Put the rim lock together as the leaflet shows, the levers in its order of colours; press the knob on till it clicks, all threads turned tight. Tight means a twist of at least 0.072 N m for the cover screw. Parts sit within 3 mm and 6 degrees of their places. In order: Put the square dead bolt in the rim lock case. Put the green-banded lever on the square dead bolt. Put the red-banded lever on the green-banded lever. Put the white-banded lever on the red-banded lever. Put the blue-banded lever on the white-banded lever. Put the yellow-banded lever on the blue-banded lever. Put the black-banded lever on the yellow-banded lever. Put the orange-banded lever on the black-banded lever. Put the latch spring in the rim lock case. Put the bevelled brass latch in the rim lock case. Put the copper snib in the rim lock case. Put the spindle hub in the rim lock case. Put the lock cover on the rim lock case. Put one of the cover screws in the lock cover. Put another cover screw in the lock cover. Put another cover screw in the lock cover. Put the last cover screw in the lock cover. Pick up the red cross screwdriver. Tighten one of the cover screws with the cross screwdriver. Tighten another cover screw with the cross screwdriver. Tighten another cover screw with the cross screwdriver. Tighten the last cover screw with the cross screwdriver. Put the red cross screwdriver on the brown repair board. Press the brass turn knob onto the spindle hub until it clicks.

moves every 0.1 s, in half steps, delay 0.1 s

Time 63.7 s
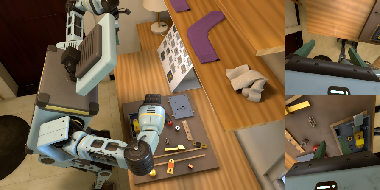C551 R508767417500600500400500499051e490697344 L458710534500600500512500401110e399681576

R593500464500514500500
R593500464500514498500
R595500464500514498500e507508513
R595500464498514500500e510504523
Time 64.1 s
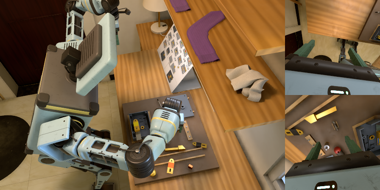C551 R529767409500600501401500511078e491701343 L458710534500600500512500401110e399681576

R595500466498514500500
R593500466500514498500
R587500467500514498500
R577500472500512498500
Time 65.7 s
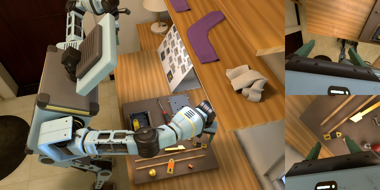C551 R562768396496599487404500528078e497707364 L458710535500600500512500401110e399681576

R499506494471500508500
R498520496477500506500
R500532498488500503500
R500540498494500501500
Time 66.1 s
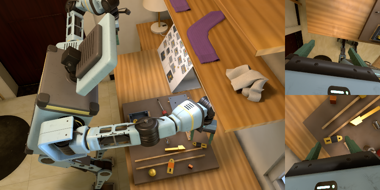C551 R562771395490595469404499528078e498710377 L458710535500600500512500401110e399681576

R500540498
R498534500
R500522500
R500512500
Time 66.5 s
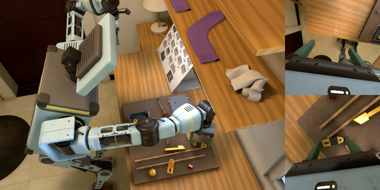C551 R562779395490594468404500528078e498715380 L458710534500600500512500401110e399681576

hold
hold
R500500500500500500489
hold
hold
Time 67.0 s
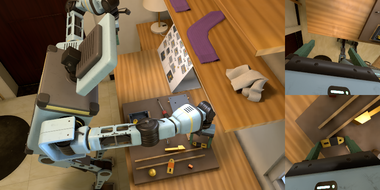C551 R562780395490594468404500528073e498716380 L458710534500600500512500401110e399681576

hold
hold
R500500500500500500495
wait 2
R500476500
R498450502
R481440508504508498500
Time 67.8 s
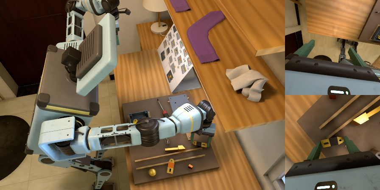C551 R562776395490594468404500528072e498715380 L458710534500600500512500401110e399681576

R458450517506516499500
R436472525506526499500e493456437
R417494533508534497500e492464433
R404502538510538495500
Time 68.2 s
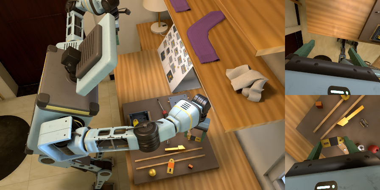C551 R551768399488596473409500542072e497705369 L458710534500600500512500401110e399681576

R398502541512538495500
R398504541510540495500
R400504544511542493500
R400504544509540493500
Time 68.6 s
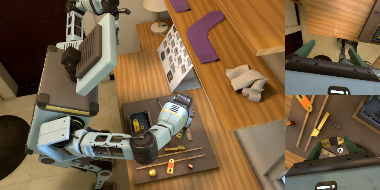C551 R527769409488598486428501569072e494699352 L458710534500600500512500401110e399681576

R400504542509540493500e488484473
R400504542509540493500e489478483
R400504542509542491500e493484491
R402504542507540491500e496484500
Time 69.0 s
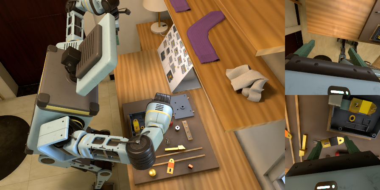C551 R507769416491599494448500585072e492696349 L458710534500600500512500401110e399681576

R402504540505540490500e499478514
R413502537503536490500
R423502532503530492500
R444502523503524494500
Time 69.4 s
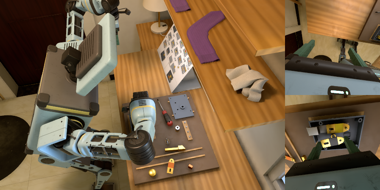C551 R487770425498600499474501597072e492692351 L458710535500600500512500401110e399681576

R463502515502516496500
R479500508502508498500
hold
hold
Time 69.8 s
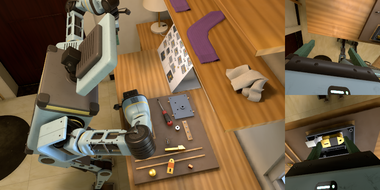C551 R480770427500600500484500599072e492690355 L458710535500600500512500401110e399681576

R500506500500502502500
R500510500500502504500
R500512500
R500514500
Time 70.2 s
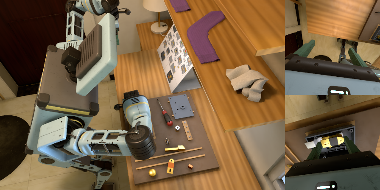C551 R480772427498600500485499599072e492691355 L458710535500600500512500401110e399681576

R500516500
R500516500
R500510500
hold
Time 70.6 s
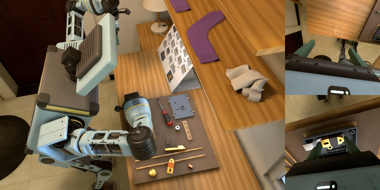C551 R480775427498600500485499599072e493693356 L458710535500600500512500401110e399681576

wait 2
R500500500500500500510
R500500500500500500503
R500496500
R500476500
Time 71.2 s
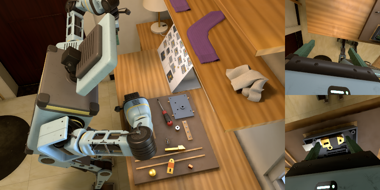C551 R480775427498600500485499599081e493693356 L458710534500600500512500401110e399681576

R503458494500496500500
R519460469500484500500
R539474441500470500500e476494430
R549488424500460500500e469502415
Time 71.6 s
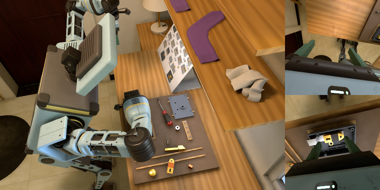C551 R482768425499600500480500598075e491690351 L458710535500600500512500401110e399681576

R553498416500456500466e465514413
R554502414500456500500e463520419
R555500414498454498500
R555502414498454498500
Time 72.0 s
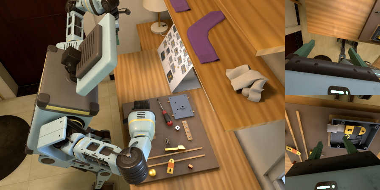C551 R493767407499600501450499587059e484693333 L458710534500600500512500401110e399681576

R554502414500456500500
R556502414500454500500
R555500416500454500500e464512457
R553500416498456498500
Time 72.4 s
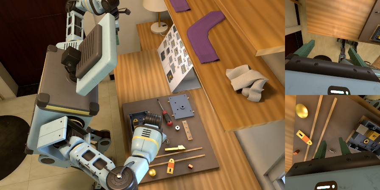C551 R506767388499600500424499565041e475698319 L458710534500600500512500401110e399681576

R553500418498456498500
R546502428500460500500
R539502439500466500500
R528502456500476500500
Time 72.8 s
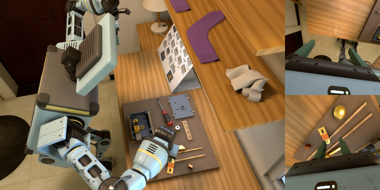C551 R517767371500600500407500537041e469701312 L458710534500600500512500401110e399681576

R518500473500484500500
R509500487
hold
hold
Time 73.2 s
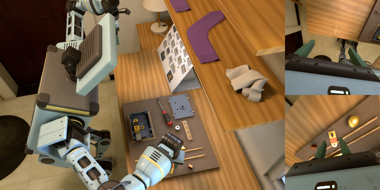C551 R521768364500600500403500525041e467702310 L458710534500600500512500401110e399681576

hold
R505502512508500501500
R506506525516500501500
R506516529520500502500
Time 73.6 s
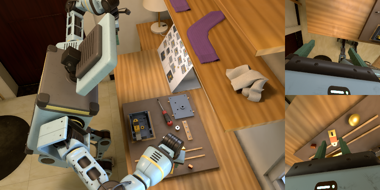C551 R522768366499600504403498525041e467703310 L458710535500600500512500401110e399681576

R506528527520500502500e502510500
R505538514512500501500
R502544504
R500538500
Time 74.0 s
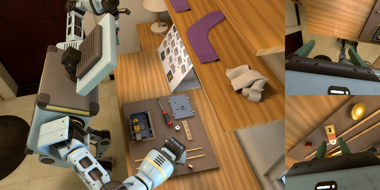C551 R523775370498599515403494524041e468705311 L458710534500600500512500401110e399681576

R500526500
R500514500
hold
R500500500
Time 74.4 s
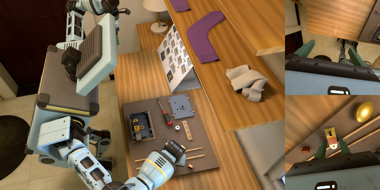C551 R523779370498599515403494524041e469708311 L458710534500600500512500401110e399681576

R500500500500500498482
hold
R500500500500500500500
R500500500
hold
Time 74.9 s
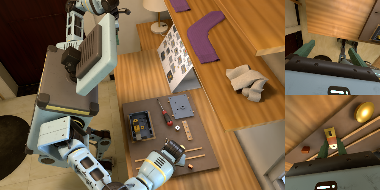C551 R523779370499599515403495524027e469708311 L458710534500600500512500401110e399681576

hold
R500474500
R498450502
R487442517498496500500
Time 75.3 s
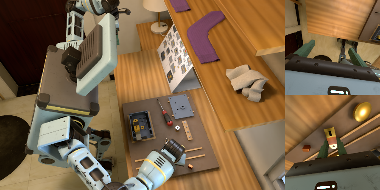C551 R523776370499599515403495524027e468707311 L458710534500600500512500401110e399681576

R475448536498492500500
R459468559496488500500e515474517
R445490578494486499500e526474528
R441500585494484499500
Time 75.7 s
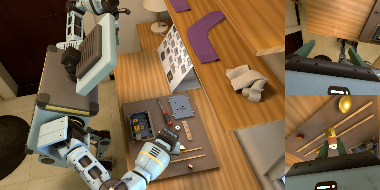C551 R516767380498599512402496518027e469702312 L458709534500600500512500401110e399681576

R439502585494484499500
R439498585494482499500
R439500585494482499500
R439500585496484498500e544478568
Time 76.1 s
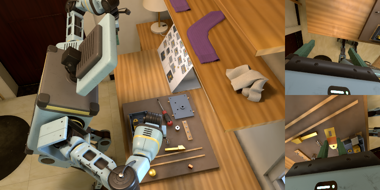C551 R502767398498600507400498505027e477699321 L458710534500600500512500401110e399681576

R439500585496484498500e544476576
R441500585496484498500e543478586
R441500583494484497500
R448500574494484497500
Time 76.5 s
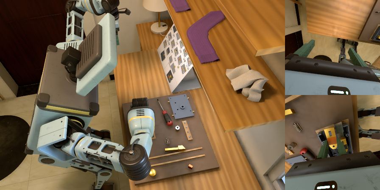C551 R489767417500600503400500493027e487694338 L458710534500600500512500401110e399681576

R457504561496486500500
R471512540
R484520521500498500500
R495516508
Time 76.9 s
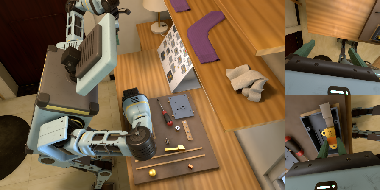C551 R480769429500600500401500485027e493692355 L458710535500600500512500401110e399681576

hold
hold
hold
R500504500502498498500
R500508502
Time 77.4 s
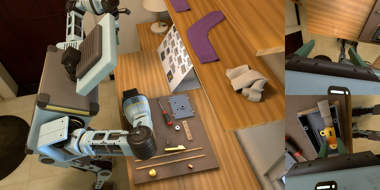C551 R480771429501600500401501485027e493694357 L458710535500600500512500401110e399681576

R498510502
R500512500
R500514500e502502502
R500512500e502502500
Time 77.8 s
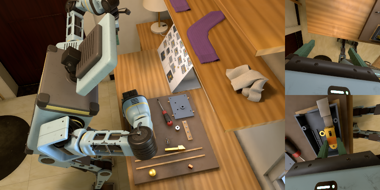C551 R480773429501600501401501484027e494695357 L458710535500600500512500401110e399681576

R500506500
hold
hold
R500500500500500500510
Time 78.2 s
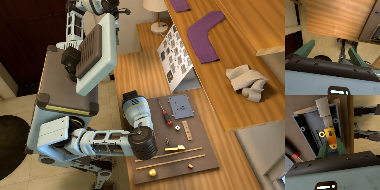C551 R480774429501600501401501484027e494695357 L458710534500600500512500401110e399681576

R500500500500500500503
R500496500
R498474498
R509452493
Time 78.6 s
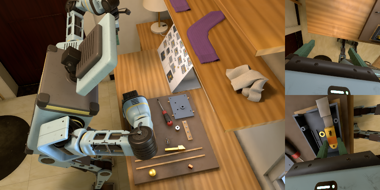C551 R480773429501600501401501484030e494695357 L458710535500600500512500401110e399681576

R538460473
R570480454500498500500e481496440
R588496439500496502500e479506436
R592502438500496502486
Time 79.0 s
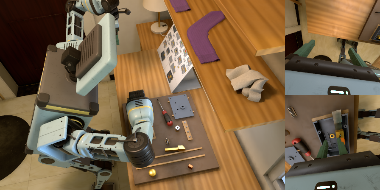C551 R490766422501600501401501483030e491692349 L458710535500600500512500401110e399681576

R590504437
R590504437498498500500
R583504443498496500500
R570502452
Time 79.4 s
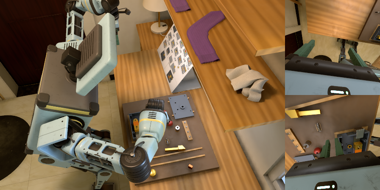C551 R510767409500600501402500481016e487696337 L458710534500600500512500401110e399681576

R551502466
R534502479
R517500489
hold
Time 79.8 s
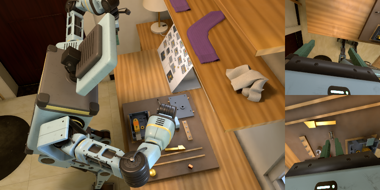C551 R520768402500600501402500480016e486699334 L458710534500600500512500401110e399681576

hold
hold
R500522500500506500500e502502502
R502544500500510500500e506514504
R502552500500508500500e507518507
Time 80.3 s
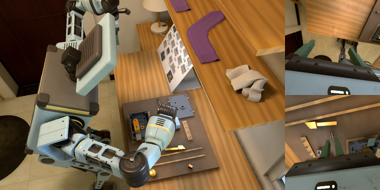C551 R521769402500600501402500482016e486699334 L458710535500600500512500401110e399681576

R500548502e507520507
R500536500
R500524500
R500512500
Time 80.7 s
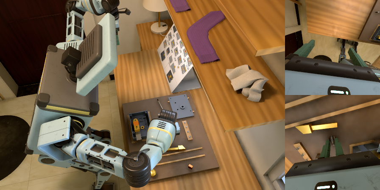C551 R521779402500600500401500485016e488703335 L458710535500600500512500401110e399681576

hold
hold
R500504500500500500493
hold
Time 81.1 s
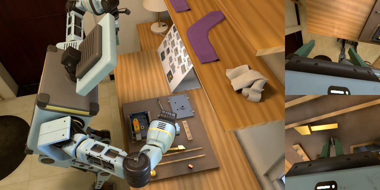C551 R521780402500600500401500485016e488704336 L458710534500600500512500401110e399681576

hold
hold
R500504500500500500497
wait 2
R500480500
R498456502
R491442513
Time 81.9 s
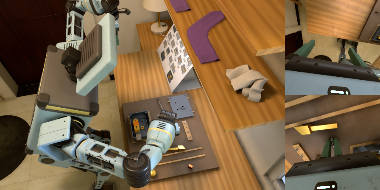C551 R521779402500600500401500485011e488703335 L458710534500600500512500401110e399681576

R476446528
R458466551
R442488569e517482542
R433500579e521484556
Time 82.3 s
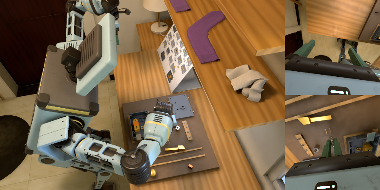C551 R515768408500600501401501485011e488698338 L458710534500600500512500401110e399681576

R433500579e521484562
R435500577
R437500575
R447512562502498500500
